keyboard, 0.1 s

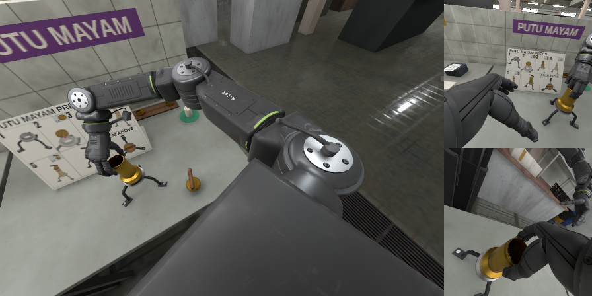R -345 433 237, -1 100 -1, -3 -1 -100, 56, tips 13 5 104, 20 73 105, 5 73 105, -8 34 55, -19 34 49. L -468 349 -8, 43 71 56, 79 -1 -61, 81, tips 13 10 103, 18 -89 104, 3 -90 105, -11 -90 102, -24 -88 86. Base. Camera 629, 0 82 57, 100 0 0

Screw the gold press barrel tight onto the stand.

L> d1
